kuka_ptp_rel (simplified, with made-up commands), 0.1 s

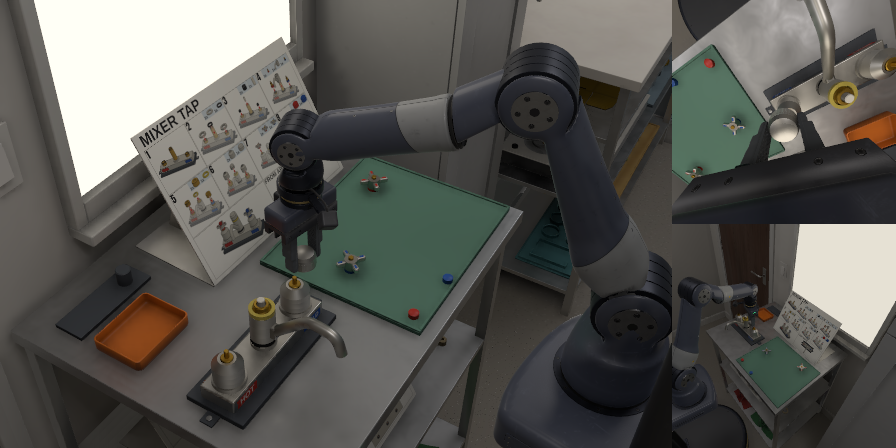R joints -25 35 72 0 73 -151, 509 210 1011, -1 -1 -100, 7 100 -1, 39. Torso joints 496. Base. Camera -145 928 1917, 48 -59 -65, -77 -64 1

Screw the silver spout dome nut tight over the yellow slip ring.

PTP_REL {A1 -2.27, A2 1.70, A3 -3.15, A4 -0.25, A5 1.61, A6 -2.56}
GRIP(23.2)
